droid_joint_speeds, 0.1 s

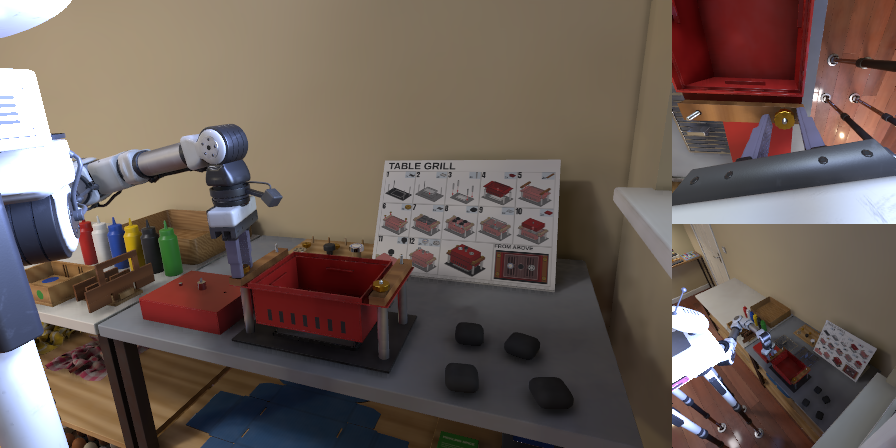R joints -50 88 76 142 81 100 162, 523 -103 144, 2 0 -100, -96 -26 -2, 36. Torso joints 623. Base. Camera -59 -578 423, 87 41 -28, 41 -91 -6

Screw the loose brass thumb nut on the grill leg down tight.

[0.00, 0.00, 0.00, 0.00, 0.00, 0.00, 0.00, 0.63, 0.000, 0.000, 0.000, 0.00]
